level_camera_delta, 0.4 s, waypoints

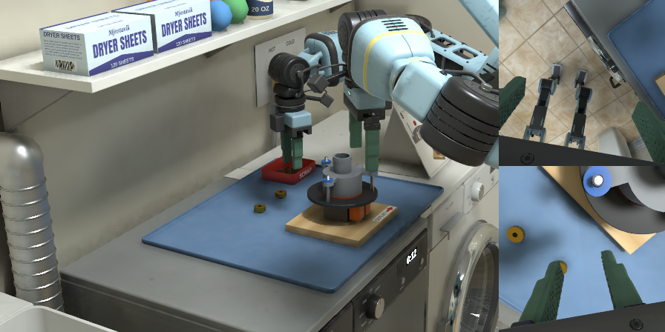R 67 651 1761, 0 100 0, 41 0 -91, 40. L 174 488 1344, 0 100 0, -10 0 100, 110. Base. Camera 794, -2 35 94, 100 5 0

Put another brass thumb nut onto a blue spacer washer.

R436567523500451501500 L500500500500500500500 B500500500
